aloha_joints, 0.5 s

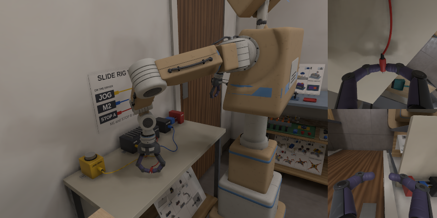R joints 100 51 -112 123 -71 -14 71, 360 -309 162, 20 0 -98, 0 100 0, 29, tips 0 -24 130, 0 21 131. L joints 80 63 -117 102 -58 -13 160, 291 437 32, -3 4 -100, -84 -54 0, 8, tips 0 14 129, 0 -11 129. Torso joints 621. Base. Camera -212 934 550, 60 -73 -32, -78 -62 -6
[1.396, 1.097, -2.045, 1.776, -1.009, -0.221, 2.787, 0.06, 0.000, 0.014, 0.129, 0.000, -0.011, 0.129, 1.741, 0.882, -1.955, 2.155, -1.232, -0.243, 1.236, 0.23, 0.000, -0.024, 0.130, 0.000, 0.021, 0.131, 0.621, 0.000, 0.000, 0.000]

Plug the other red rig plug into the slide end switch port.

[1.442, 1.121, -2.026, 1.821, -1.074, -0.207, 2.810, 0.00, 0.000, 0.005, 0.125, 0.000, 0.002, 0.122, 1.742, 0.881, -1.955, 2.153, -1.233, -0.243, 1.236, 0.21, 0.000, -0.022, 0.130, 0.000, 0.022, 0.131, 0.621, 0.000, 0.000, 0.000]
